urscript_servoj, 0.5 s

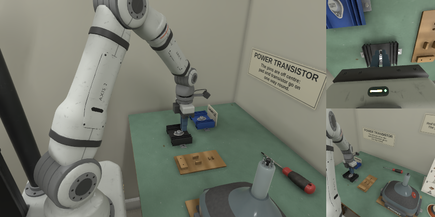R joints -38 26 111 0 43 40, 446 297 809, 0 -1 -100, -4 -100 1, 8. Torso joints 363. Camera 189 -386 1285, 21 86 -47, 97 -24 -1
servoj([-0.6586, 0.4504, 1.9401, -0.0075, 0.7588, 0.6992])
rq_move(237)
set_torso([0.363])

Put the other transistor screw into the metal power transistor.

servoj([-0.6581, 0.4593, 1.9420, -0.0070, 0.7483, 0.6980])
rq_move(242)
